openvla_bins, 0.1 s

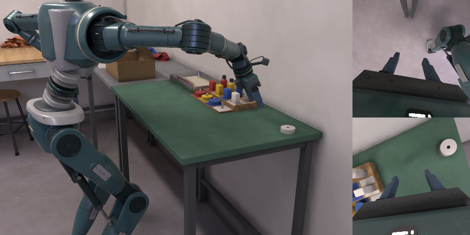R 299 -61 1467, 42 81 41, 24 34 -91, 69. L -492 -53 1935, 10 93 35, 26 32 -91, 60. Base. Camera 1305, -1 -94 -34

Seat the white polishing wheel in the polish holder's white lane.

139 133 118 128 133 130 161 128 128 128 128 128 128 140 128 128 128
